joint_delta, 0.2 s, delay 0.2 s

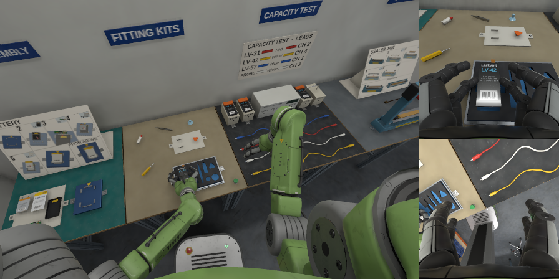R joints 13 -29 64 80 127 142 -143, 430 -267 206, 9 2 -100, -25 -97 -4, 126, tips 18 -74 147, 18 74 147, -18 74 147, -18 -74 147. L joints -44 -48 67 45 97 56 -8, 444 85 63, 82 16 -55, 19 -98 -1, 64, tips 18 40 141, 18 -40 141, -18 -28 148, -18 28 148. Torso joints 842. Base. Camera 101 -7 875, 54 -6 -84, -10 -99 0

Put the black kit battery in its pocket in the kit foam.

R500500500501500500500500 L493514480491490501520501t500501500i500500500m500517496r500483496 B500500500
